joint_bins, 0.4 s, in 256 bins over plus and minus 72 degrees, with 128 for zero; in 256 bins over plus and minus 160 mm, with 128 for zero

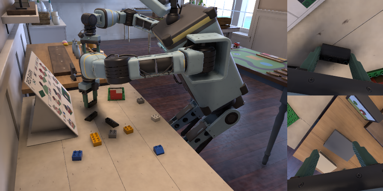R joints 141 49 -103 92 101 -90 -30, 559 -304 179, 1 0 -100, 95 -32 0, 77. L joints 119 11 -100 79 -92 79 35, 551 21 18, 0 0 -100, -55 -83 0, 62. Torso joints 320. Base. Camera 427 1065 561, -13 -89 -44, -99 13 3

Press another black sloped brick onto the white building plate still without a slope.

128 128 128 128 128 128 128 180 134 129 132 132 132 134 128 122 128 128 128 128
